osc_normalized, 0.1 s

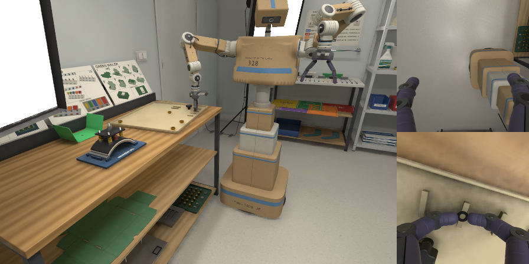R 293 -405 8, 0 0 -100, 94 34 0, 11, tips 0 -15 130, 0 13 131. L 389 333 285, 0 0 -100, 0 -100 0, 126, tips 0 75 146, 0 -74 147. Base. Camera 1686 297 485, -83 -41 -38, -44 90 -2

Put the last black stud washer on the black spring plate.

[0.000, 0.000, 0.000, 0.000, 0.000, 0.000, 0.87, 0.000, -0.016, -0.005, 0.000, -0.017, -0.011, 0.000, 0.000, 0.000, 0.000, 0.000, 0.000, -1.00, 0.000, 0.000, 0.000, 0.000, 0.000, 0.000, 0.000, 0.000, 0.000]
